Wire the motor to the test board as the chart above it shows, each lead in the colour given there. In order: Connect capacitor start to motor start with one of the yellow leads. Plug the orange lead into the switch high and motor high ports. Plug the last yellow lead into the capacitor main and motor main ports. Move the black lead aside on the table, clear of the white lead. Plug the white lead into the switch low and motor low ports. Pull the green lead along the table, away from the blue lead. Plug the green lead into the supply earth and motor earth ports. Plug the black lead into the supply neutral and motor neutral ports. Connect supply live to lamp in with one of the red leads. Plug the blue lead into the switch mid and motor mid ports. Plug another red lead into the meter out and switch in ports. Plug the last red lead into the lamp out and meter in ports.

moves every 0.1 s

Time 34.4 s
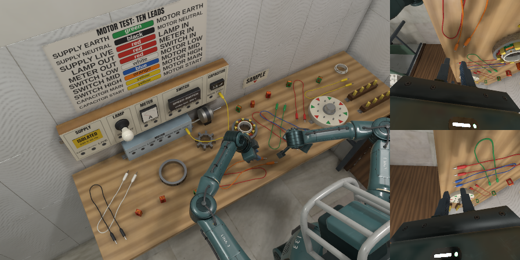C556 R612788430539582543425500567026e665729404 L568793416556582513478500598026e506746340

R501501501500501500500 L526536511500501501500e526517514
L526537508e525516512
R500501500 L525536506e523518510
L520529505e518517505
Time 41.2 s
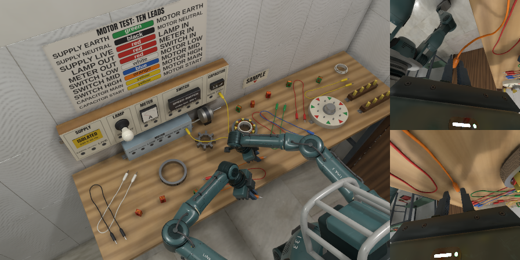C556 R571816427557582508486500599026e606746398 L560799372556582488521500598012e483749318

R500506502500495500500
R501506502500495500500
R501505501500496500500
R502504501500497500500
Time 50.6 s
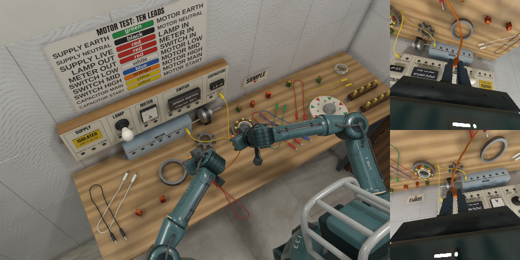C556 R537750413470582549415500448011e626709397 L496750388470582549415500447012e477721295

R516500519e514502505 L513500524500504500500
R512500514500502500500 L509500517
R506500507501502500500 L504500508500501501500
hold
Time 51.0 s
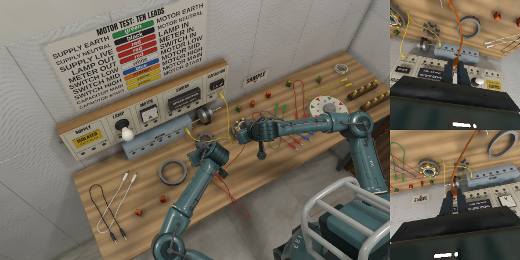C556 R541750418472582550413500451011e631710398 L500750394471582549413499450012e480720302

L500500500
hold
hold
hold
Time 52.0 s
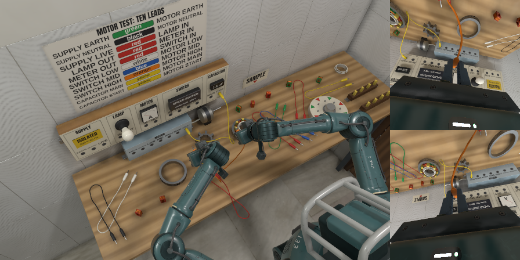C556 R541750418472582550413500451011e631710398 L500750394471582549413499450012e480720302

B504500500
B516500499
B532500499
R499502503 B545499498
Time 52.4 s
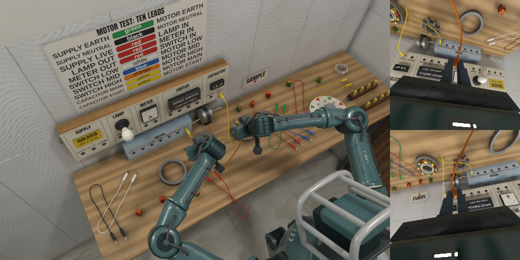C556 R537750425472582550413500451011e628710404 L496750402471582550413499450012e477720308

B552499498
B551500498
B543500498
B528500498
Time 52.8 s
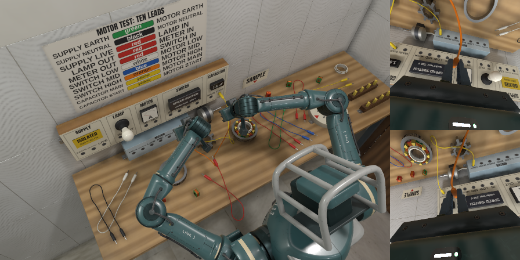C556 R527750444473582550413500452011e618710422 L486751421472582549413499451012e467720327

B512500499
L502498497501500500500
L501498498
hold
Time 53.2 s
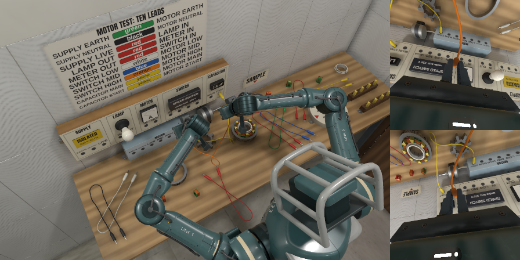C556 R527750445472582550413500452011e617710424 L486750422472582550413500451012e465720330

hold
hold
hold
hold
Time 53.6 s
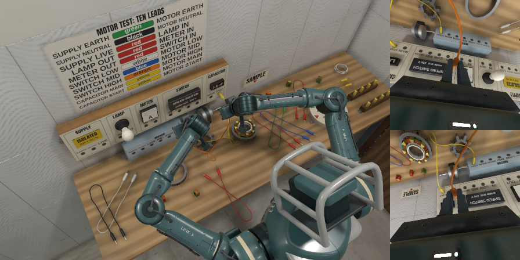C556 R527750445472582550412500452011e617710424 L485750422472582550413500451012e465720330

hold
hold
hold
hold
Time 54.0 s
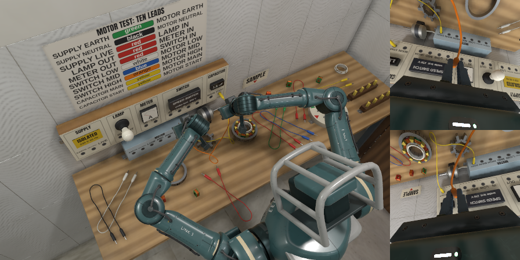C556 R527750445472582550412500452011e617710424 L485750422472582550413500451012e465720330

hold
hold
hold
hold
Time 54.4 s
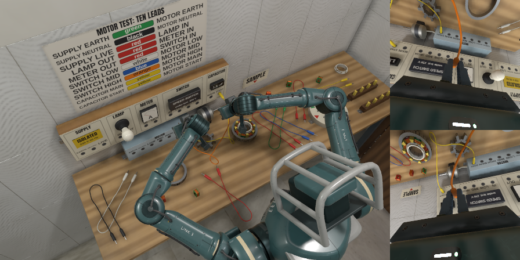C556 R527750445472582550412500452011e617710424 L485750422472582550413500451012e465720330

hold
hold
hold
R490500504 L494508498
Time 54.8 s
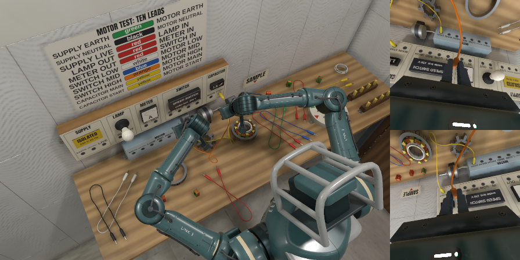C556 R527750445472582550412500452011e617710424 L485750422472582550413500451012e465720330

R481502508500500501500 L488519497500499499500
R476507512 L487534502
R478511515 L491545507
R481514517 L495549511e497519506
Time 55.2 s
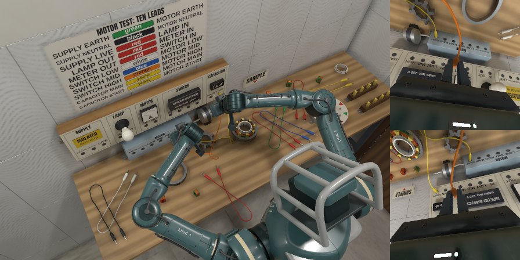C556 R517753451472582550412500452011e609713424 L481766423472582550413500450012e462726329

R484515516 L497550512e499519509
R485517516500499501500 L498550514e501519512
R486518517 L497549515
R487522517 L494548518
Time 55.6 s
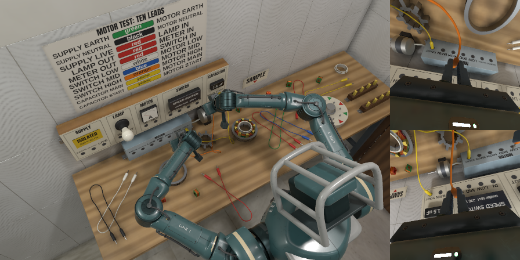C556 R511761458471582550413499451011e602719424 L479787429472582550413500450012e462735333

R487524517 L491547520
R488527518 L489545523
R489527518e487516499 L487541524e511519519
R492523514e489511498 L489533520
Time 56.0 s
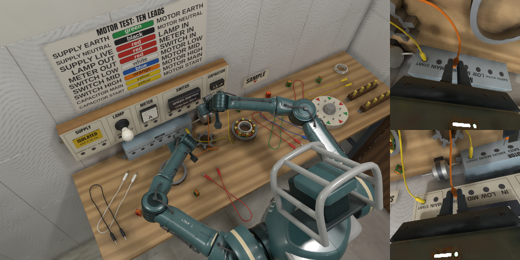C556 R506772465471582550413499451011e596726424 L474806439472582549413500450012e465745341

R494517510 L492523515
R497508505 L495512508
R499503502
L500499500
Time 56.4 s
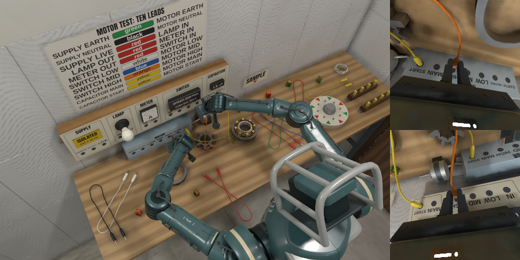C556 R505776467471582550413499451011e594729423 L473811442472582550413501450012e467748344

hold
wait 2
L499500501500499500500
R499500503 L498500503
R498500505 L497500504
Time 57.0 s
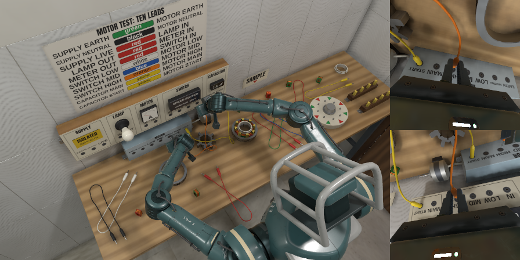C556 R505776468471582550413499451011e594729423 L472811442472582550414501449012e468748345

R498501505 L497500504500500499500
R498501505500501500500 L497500504
R497500505 L497500504
R497500505 L497500505
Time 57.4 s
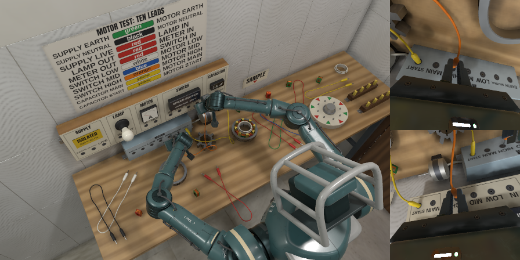C556 R504776470472582550412499452011e592730422 L471811444472582550414501449012e468749346

R497500504 L498500505
R497500505 L497500505
R497500505 L497500505
R497500506 L496500506
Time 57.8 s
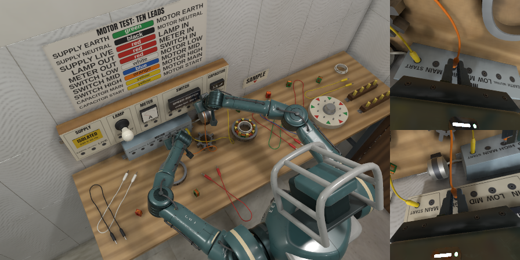C556 R503776471472582550412499452011e590731421 L470811446472583549414501449012e469749347

R496500507 L496500507
R496500507 L496500506
R496500506 L496500506
R495500508 L495500508
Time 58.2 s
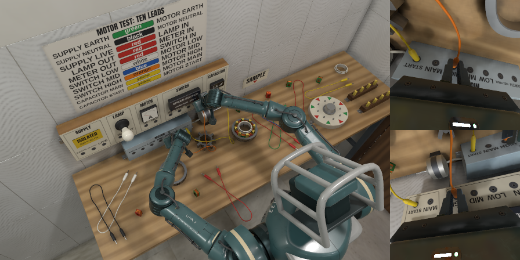C556 R502776473473582550412499452011e588732420 L469810447473583549414501449012e470749348

R494500509 L494500509
R493500511 L493501510
R499502502501500501500 L499502501500500500500
R500501500
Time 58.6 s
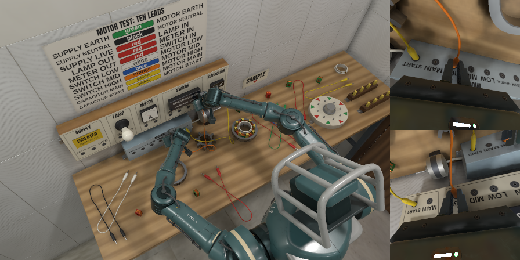C556 R502776474473583549412500453011e587733419 L469811448473583549414501449012e471750349

hold
R499500500500499500500 L500501499500500500500
hold
hold
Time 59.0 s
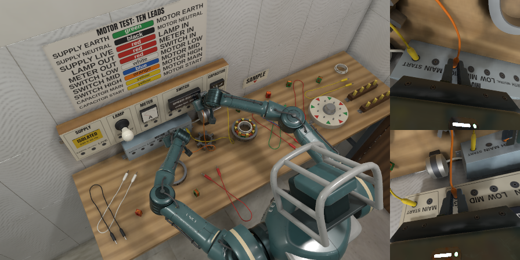C556 R502776474472582550412500452011e587733420 L469811448473583549414501450012e470750349

R500499499501500501500 L500500498501500500500
L501500498
hold
hold
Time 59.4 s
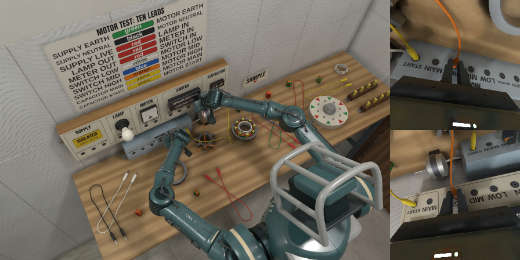C556 R502776474472582550412499452011e588732421 L469811448472582550414502450012e470750348

L500500498
R499499501 L499500500
R498498503 L498500502
R497498505 L497500504
R495499507 L496500506
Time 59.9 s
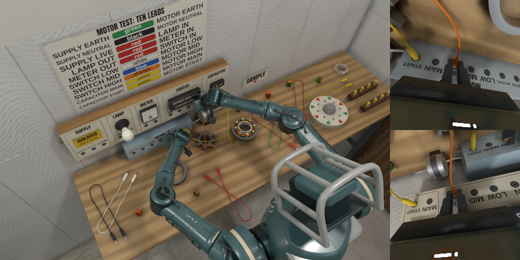C556 R502776474473583549412499452011e587733419 L469811448473583549414502450012e471750349

R494499509 L495500508
R494499509 L494500509501500501500
R493499511502499502500 L493500511
R498503503500500500500 L498503502500500500500
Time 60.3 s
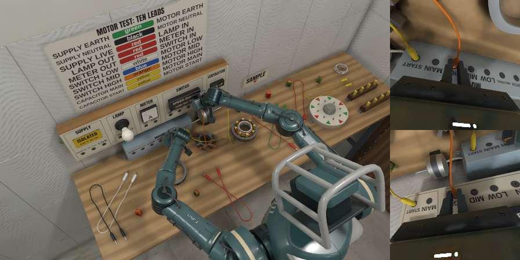C556 R502776474474583549412500452011e584734418 L469811448473584548414501449012e472750350

L498502502501500500500
hold
hold
hold
hold
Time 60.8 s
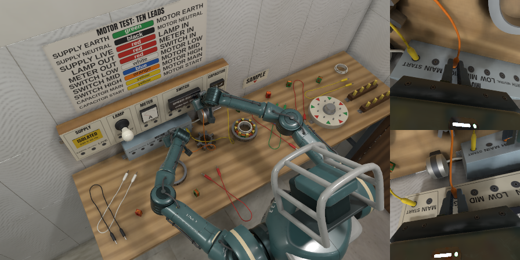C556 R502776474474583549412500453011e585734418 L469811448473583548414501450012e471750349

R498502502 L498500502502500501500
R499502502
hold
hold
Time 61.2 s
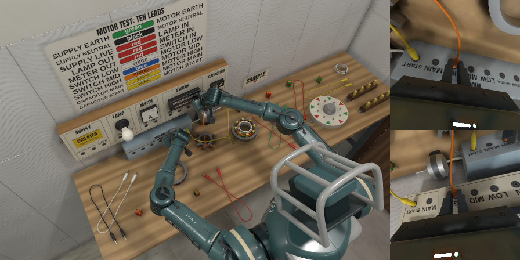C556 R502776474474583549412500452011e586734419 L469811448472583549414501450012e470750349

R499501501 L500501501500500500500
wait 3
R500501500
hold
hold
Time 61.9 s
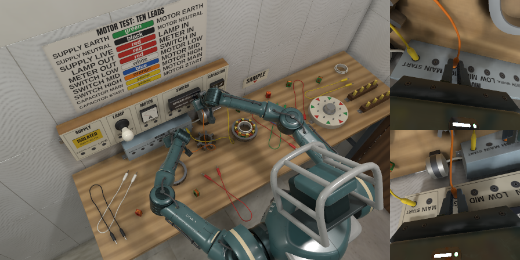C556 R502776474473583549412500452011e586733419 L469811448472583549414501450012e470750349

hold
R500500500500500500515 L500501500500500500514
hold
R500500501
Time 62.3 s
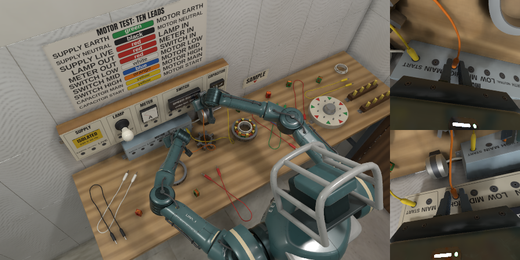C556 R502777474473583549412500452025e586733419 L469811448472583549414501450020e470750349

hold
hold
hold
hold
R502495497 L501494497
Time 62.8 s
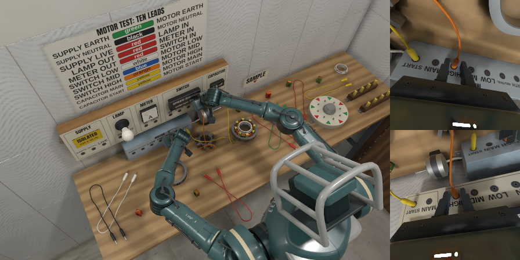C556 R502777474473583549412500452026e586733419 L469811448472583549414501450026e471750349

R505486491 L504485492
R510475483 L508473484
R515468474 L513465476
R520470465 L517464470
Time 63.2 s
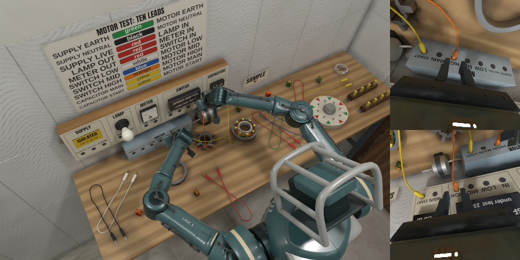C556 R506765465473583549412500452026e593727422 L473799440472582550414501450026e466745343

R524479458e530475507 L520468466e488480477
R530487458499502499500e531477506 L522471464500502500500e490481475
R537492463499505499500e532482505 L524473463499505501500e489484475
R544495474500510500500e533486505 L525476466499511501500e490488475
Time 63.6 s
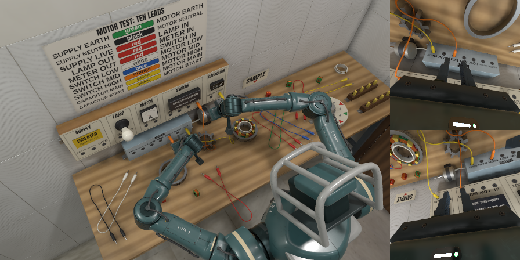C556 R520760449475583550410500456026e607717425 L483786425474582551411500454026e461737332

R552497489500515500500e535488505 L526478473499518500500
R556497502499519499500e535491504 L525480480499522500500
R557497510499521499500e534494503 L523483485499524500500
R556498514500522500500e533497502 L522485490500524500500
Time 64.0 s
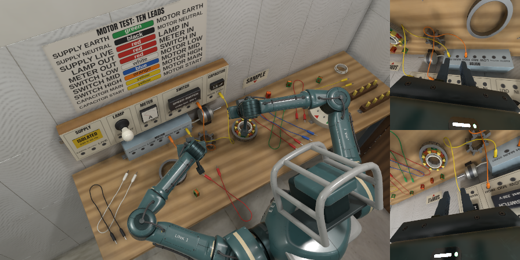C556 R543758450490583555402499483026e622713427 L493778417491582556401500485026e458734323

R556499516500522500500e532498501 L523487494500524500500
R553501519500524499500 L526489500500524500500
R548503520500525499500 L529491506500523500500
R540506521500525499500 L532495513499523500500
